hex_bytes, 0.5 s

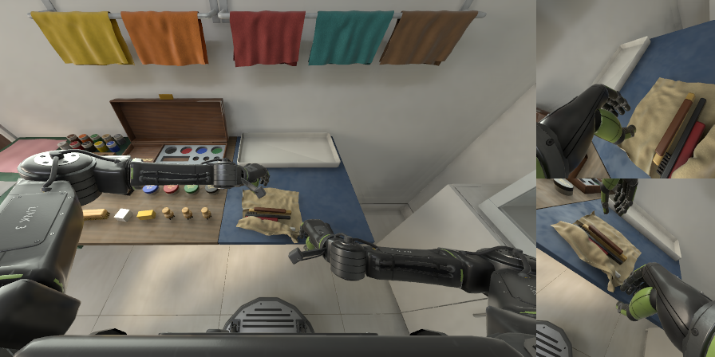R 120 573 229, -10 99 4, -8 -5 100, 22, tips 15 28 124, 21 65 125, 4 65 125, -13 66 122, -28 67 110. L -29 526 418, 8 99 13, -56 15 -82, 30, tips 15 -24 124, 21 -69 125, 4 -69 126, -13 -70 122, -28 -72 109. Base. Head 0 49. Camera 1405, 0 75 66, 100 0 0

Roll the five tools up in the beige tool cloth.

85595365A80A76C902C298008008008008008008008008008008008007FF80C8007BEBA273DA427E5792B14800800800800800800800800800800800800800800800800800800800800
